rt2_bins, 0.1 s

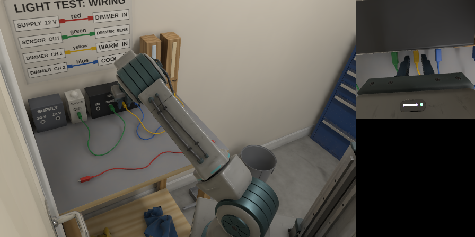R 533 -513 905, 25 -29 -93, -76 -65 0, 28. Base. Camera 182 407 1616, 10 -78 -62, -98 -19 8

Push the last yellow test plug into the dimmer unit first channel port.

0 128 128 128 128 128 128 177 128 128 128
